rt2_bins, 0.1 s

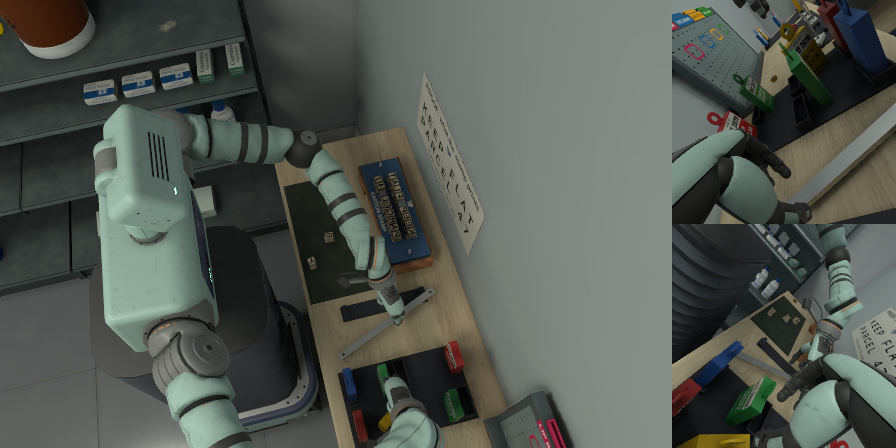R 390 -342 159, 0 0 -100, 8 100 0, 21, tips 13 15 105, 13 61 106, 5 36 62. L 450 -137 48, 1 0 -100, -40 92 0, 18, tips 12 -18 104, 13 -61 106, 6 -36 63. Base. Camera 280 -512 1321, 7 45 -89, 97 -24 -4

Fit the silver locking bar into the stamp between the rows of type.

0 128 128 128 128 128 128 192 128 128 128 128 128 128 128 128 128 127 127 128 128 128 126 198 128 128 128 128 128 128 128 128 128 128 128 128
